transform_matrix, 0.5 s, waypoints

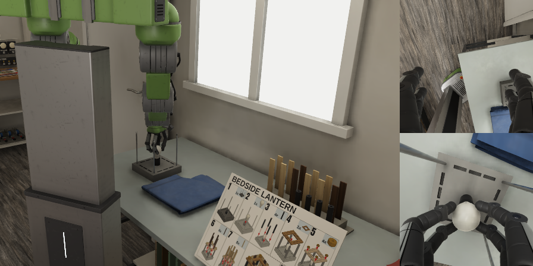R 545 30 114, 0 0 -100, -99 16 0, 28, tips 18 -22 146, 18 21 146, -18 21 146, -18 -21 146. L 470 423 339, 0 -1 -100, 75 -66 0, 126, tips 18 74 147, 18 -74 147, -18 -74 147, -18 74 147. Base. Camera -1012 -714 826, 89 30 -34, 34 -94 4
right matrix: -0.155 -0.988 0.002 0.545 -0.988 0.155 0.001 0.030 -0.001 -0.001 -1.000 0.114; gripper: 0.028; thumb: 0.018 -0.022 0.146; index: 0.018 0.021 0.146; middle: -0.018 0.021 0.146; ring: -0.018 -0.021 0.146
left matrix: 0.659 0.752 -0.002 0.470 0.752 -0.659 -0.007 0.423 -0.007 0.003 -1.000 0.339; gripper: 0.126; thumb: 0.018 0.074 0.147; index: 0.018 -0.074 0.147; middle: -0.018 -0.074 0.147; ring: -0.018 0.074 0.147
base: 0.000 0.000 0.000

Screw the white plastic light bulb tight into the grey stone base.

right matrix: -0.901 -0.434 0.004 0.544 -0.434 0.901 0.004 0.030 -0.006 0.001 -1.000 0.115; gripper: 0.012; thumb: 0.018 -0.015 0.144; index: 0.018 0.007 0.142; middle: -0.018 0.010 0.143; ring: -0.018 -0.009 0.142
left matrix: 0.659 0.752 -0.002 0.470 0.752 -0.659 -0.007 0.423 -0.006 0.003 -1.000 0.339
